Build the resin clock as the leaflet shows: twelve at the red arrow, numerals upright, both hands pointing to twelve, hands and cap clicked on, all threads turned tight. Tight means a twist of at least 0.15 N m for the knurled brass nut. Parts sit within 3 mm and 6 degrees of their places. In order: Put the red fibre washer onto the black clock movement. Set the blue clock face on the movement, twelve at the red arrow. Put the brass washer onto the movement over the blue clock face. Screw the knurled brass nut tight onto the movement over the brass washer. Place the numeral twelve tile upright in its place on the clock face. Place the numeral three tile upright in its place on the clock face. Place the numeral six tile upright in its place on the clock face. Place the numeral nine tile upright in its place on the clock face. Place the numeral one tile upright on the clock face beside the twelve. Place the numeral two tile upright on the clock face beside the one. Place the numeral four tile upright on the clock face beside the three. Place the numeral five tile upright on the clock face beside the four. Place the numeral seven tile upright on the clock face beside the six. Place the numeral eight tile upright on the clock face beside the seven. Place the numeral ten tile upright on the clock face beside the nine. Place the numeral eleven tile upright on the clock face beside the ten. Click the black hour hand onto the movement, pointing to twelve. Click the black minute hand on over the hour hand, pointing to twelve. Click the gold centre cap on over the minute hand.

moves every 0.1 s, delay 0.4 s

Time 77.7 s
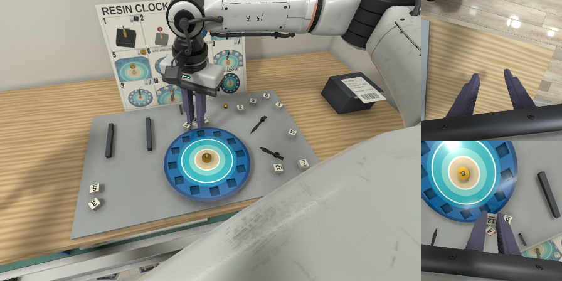C552 R492607346500600500406500533019e566537337 L377595285500600500418500443050e377523210 E468552

hold
R500500500500500500500
hold
hold
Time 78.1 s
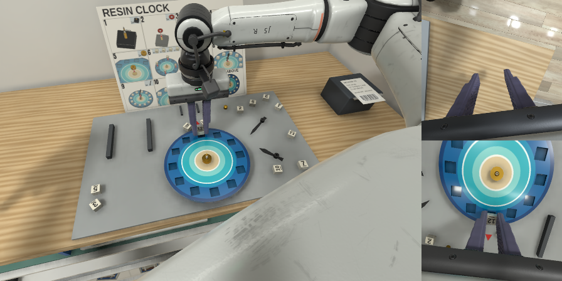C552 R495612342500600500402500480019e570539337 L377596285500600500418500443050e377524210 E468552

R501503501500501500500
R501506501500502500500
R501506501
R500505500
R500504500
R500503500
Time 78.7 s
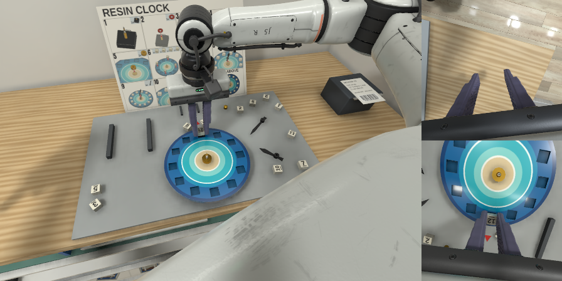C552 R495612343500600500402500479019e570539337 L377595285500600500418500443050e377524210 E468552

R500502500
hold
hold
R500501500500500500510
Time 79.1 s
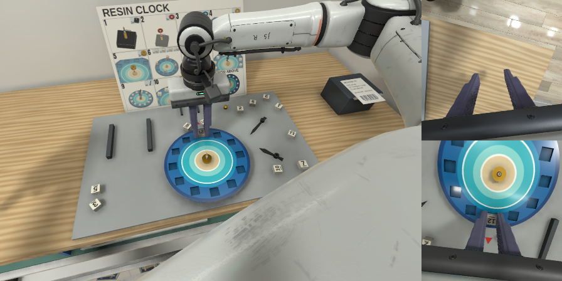C552 R495615343500600500402500480019e570540337 L377595285500600500418500443050e377524210 E468552

R500501500500500500509
hold
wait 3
R499493499500501500500
R498481498500503500500
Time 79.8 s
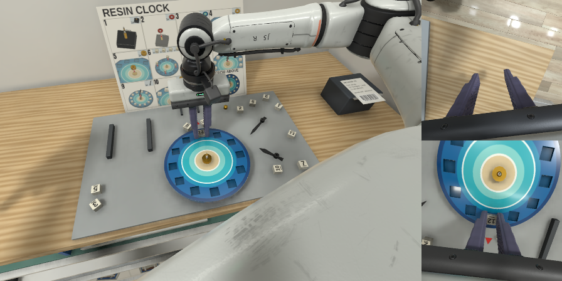C552 R495615343500600500402500480022e570540337 L377595285500600500418500443050e377524210 E468552

R488480491500514500500
R472490478500533500500
R462500469500546500504e462497504
R459504467500549500500e456497502 Le500500501
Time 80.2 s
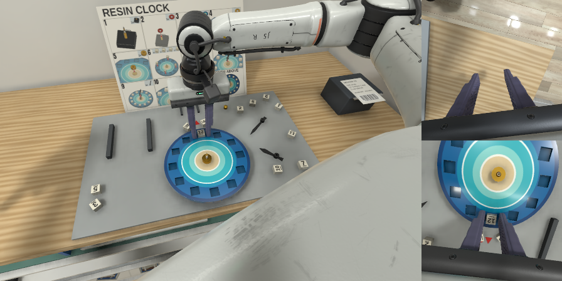C552 R495613342500600500402500481028e570540337 L377595285500600500418500443050e377524210 E468552

R459505467500550500500
R459505467500551500500
R459504467500551501500
R459505467500550501500
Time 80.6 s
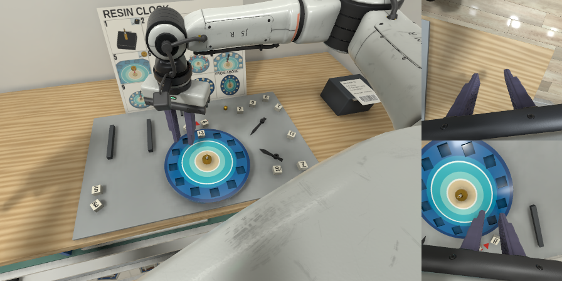C552 R482610332500600500406500533028e560539338 L377597285500600500418500443050e377524210 E468552

R459505468500550501500
R459506467500550501500
R460506467500550501500
R460506467500550501500
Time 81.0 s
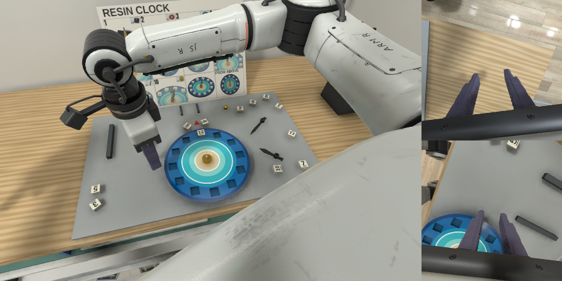C552 R464612318501600500456500590032e538538336 L377595285500600500418500443050e377524210 E468552

R464506472501544501500
R473504479501533501500
R485502488500520501500
R494501495
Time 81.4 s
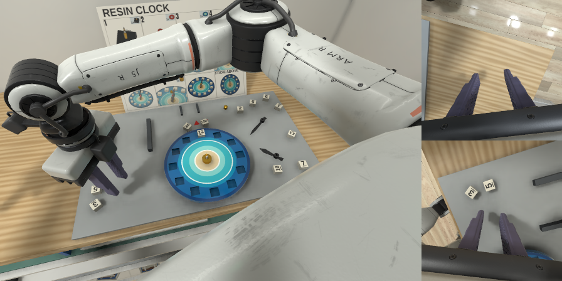C552 R445614303501600500530500595032e518541329 L377596285500600500418500443050e377524210 E468552

hold
R500500500500500500500
hold
hold
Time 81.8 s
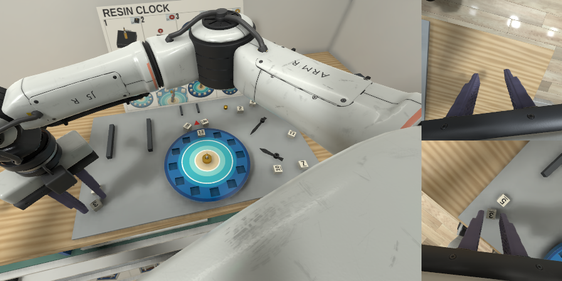C552 R435616295500600500567499574032e506542321 L377596285500600500418500443050e377524210 E468552

R501508501
R501515501500501500481
R500512501
R500505500
R500502500
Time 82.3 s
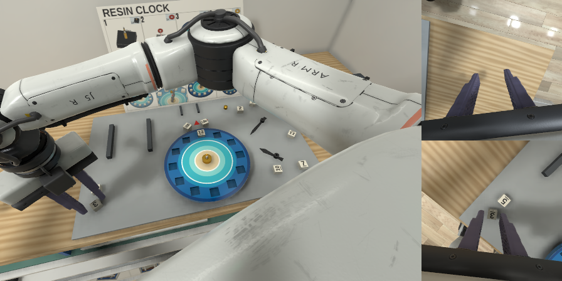C552 R435616295500600500567500574032e505542320 L377596285500600500418500443050e377524210 E468552

hold
hold
R507491503500494500500
R517480506500486500490
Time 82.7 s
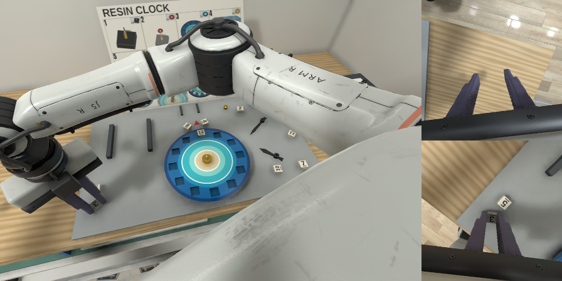C552 R435620295500600500568500573019e505545320 L377596285500600500418500443050e377524210 E468552

R531475511500474500500
R543476516500464500500
R549479519499459499500
R551483519499457499500
R551485519500456499500
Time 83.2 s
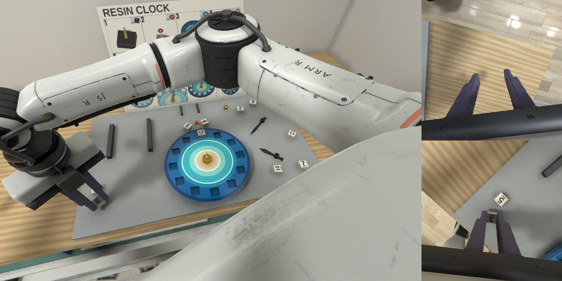C552 R439616297500600501560500580019e509542323 L377596285500600500418500443050e377524210 E468552

R552488519500456499500
R553490520500455498500e553492509
R553492520500455498500
R553494520500455499500
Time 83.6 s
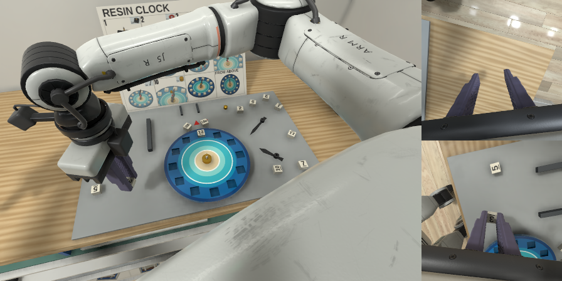C552 R459607304499600500504500600019e529537334 L377596285500600501418500443050e377524210 E468552

R554496520500455499500
R554500520500455499500
R553504520500455499500
R551512519500457499500
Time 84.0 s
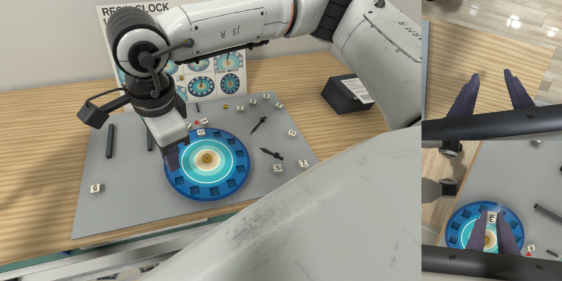C552 R483602313499600500440499580019e554534338 L377595285500600501418500443050e377524210 E468552

R546519517500460499500e547507479
R531522512501473499500
R516521506501486499500
R505513502
